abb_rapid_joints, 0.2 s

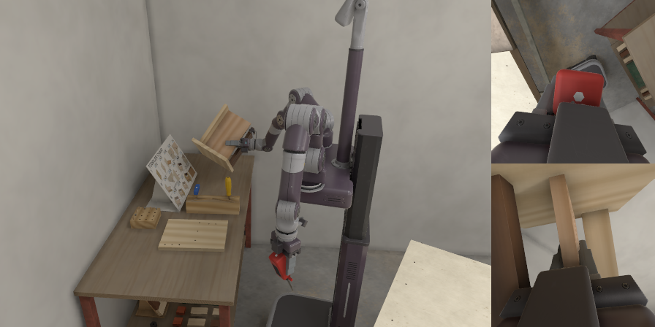R joints 44 64 67 17 -59 -72 -114, 577 -440 1017, 98 17 -1, -13 76 64, 23. L joints 85 10 49 105 1 15 -35, 90 475 1026, 0 1 -100, 77 -64 0, 46. Torso joints 871. Base. Camera -50 1461 1908, 24 -86 -45, -96 -26 0
T_ROB_R: MoveAbsJ [44.4,63.8,67.0,17.4,-59.0,-71.5,-113.7], vmax, fine, tool0;
T_ROB_R: g_MoveTo 22.5;
T_ROB_L: MoveAbsJ [84.7,10.2,49.4,105.0,1.0,15.0,-35.2], vmax, fine, tool0;
T_ROB_L: g_MoveTo 45.8;
Set_torso [870.7];
Set_base [0.0,0.0,0.0];

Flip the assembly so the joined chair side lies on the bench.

T_ROB_R: MoveAbsJ [44.1,67.5,64.0,17.5,-57.6,-73.6,-126.0], vmax, fine, tool0;
T_ROB_R: g_MoveTo 0.0;
T_ROB_L: MoveAbsJ [85.0,9.8,49.2,105.2,1.2,15.5,-35.7], vmax, fine, tool0;
T_ROB_L: g_MoveTo 35.8;
Set_torso [868.3];
Set_base [0.0,0.1,0.0];
